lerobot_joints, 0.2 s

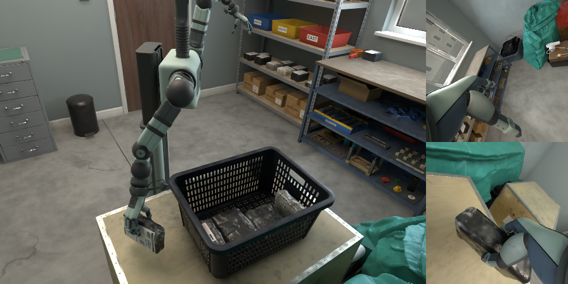R joints 150 62 -94 105 -28 17 39, 21 -668 130, 28 4 -96, -45 -87 -17, 48, tips 12 13 104, 17 74 108, 3 73 105, -11 73 102. L joints 170 -5 -83 100 -79 -41 -7, 323 430 560, 0 0 -100, -100 0 0, 81, tips 13 10 103, 18 -89 104, 3 -89 105, -11 -90 102. Torso joints 684. Base. Camera 284 -1326 927, -5 84 -55, 100 8 4
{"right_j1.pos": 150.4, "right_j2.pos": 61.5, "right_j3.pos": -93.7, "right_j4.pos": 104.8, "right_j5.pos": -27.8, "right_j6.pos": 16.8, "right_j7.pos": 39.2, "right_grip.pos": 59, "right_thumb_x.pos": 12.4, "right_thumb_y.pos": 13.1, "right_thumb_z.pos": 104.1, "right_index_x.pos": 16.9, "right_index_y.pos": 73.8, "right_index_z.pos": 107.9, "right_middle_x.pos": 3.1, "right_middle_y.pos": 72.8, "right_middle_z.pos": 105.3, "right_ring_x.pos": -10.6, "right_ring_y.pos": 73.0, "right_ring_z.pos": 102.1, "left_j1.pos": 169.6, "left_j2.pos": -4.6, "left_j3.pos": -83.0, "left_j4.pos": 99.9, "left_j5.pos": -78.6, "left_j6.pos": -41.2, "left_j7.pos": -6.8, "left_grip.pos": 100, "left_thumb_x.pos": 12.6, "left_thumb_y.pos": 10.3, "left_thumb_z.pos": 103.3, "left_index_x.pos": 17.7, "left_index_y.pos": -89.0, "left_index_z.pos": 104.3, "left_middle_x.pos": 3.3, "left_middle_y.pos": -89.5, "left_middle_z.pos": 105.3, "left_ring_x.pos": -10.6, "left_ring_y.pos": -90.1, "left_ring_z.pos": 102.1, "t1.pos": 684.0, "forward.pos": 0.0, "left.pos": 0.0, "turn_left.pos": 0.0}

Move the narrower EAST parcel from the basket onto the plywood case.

{"right_j1.pos": 150.2, "right_j2.pos": 63.5, "right_j3.pos": -92.1, "right_j4.pos": 103.7, "right_j5.pos": -26.3, "right_j6.pos": 18.1, "right_j7.pos": 39.2, "right_grip.pos": 41, "right_thumb_x.pos": 12.8, "right_thumb_y.pos": 37.4, "right_thumb_z.pos": 98.2, "right_index_x.pos": 16.9, "right_index_y.pos": 66.8, "right_index_z.pos": 107.9, "right_middle_x.pos": 3.5, "right_middle_y.pos": 61.7, "right_middle_z.pos": 103.3, "right_ring_x.pos": -10.4, "right_ring_y.pos": 69.7, "right_ring_z.pos": 102.1, "left_j1.pos": 169.5, "left_j2.pos": -4.5, "left_j3.pos": -83.1, "left_j4.pos": 99.9, "left_j5.pos": -78.5, "left_j6.pos": -41.2, "left_j7.pos": -6.9, "left_grip.pos": 100, "left_thumb_x.pos": 12.6, "left_thumb_y.pos": 10.3, "left_thumb_z.pos": 103.3, "left_index_x.pos": 17.7, "left_index_y.pos": -89.0, "left_index_z.pos": 104.3, "left_middle_x.pos": 3.3, "left_middle_y.pos": -89.5, "left_middle_z.pos": 105.3, "left_ring_x.pos": -10.6, "left_ring_y.pos": -90.1, "left_ring_z.pos": 102.1, "t1.pos": 684.2, "forward.pos": 0.1, "left.pos": 0.1, "turn_left.pos": 0.0}
